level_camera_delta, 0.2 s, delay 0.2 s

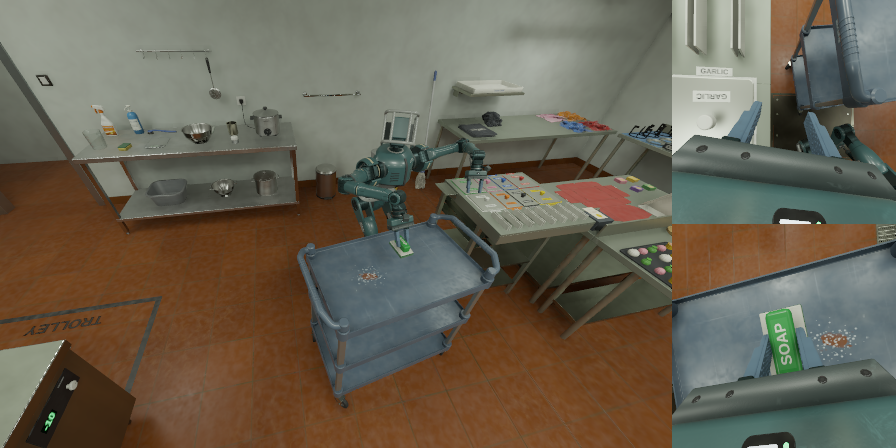R 323 829 860, 18 87 -46, -93 1 -36, 34. L 855 857 1352, 0 87 -49, -100 0 -1, 61. Base. Camera 1882, 2 64 76, 100 -3 0

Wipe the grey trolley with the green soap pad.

R500499501500500500466 L500500501500500500500 B512487500
